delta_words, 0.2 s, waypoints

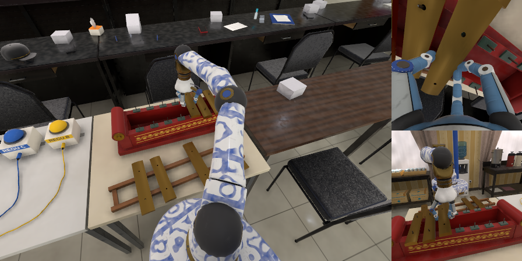R -53 597 710, -2 100 0, -95 -2 -31, 29, tips 0 -51 146, 6 5 142, -6 6 142. Base. Camera 753, 0 75 66, 100 0 0

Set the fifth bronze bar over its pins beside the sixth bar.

R down 5 near 1 tipaway 0 close 14t500542487i491477487m509477486 B500499500
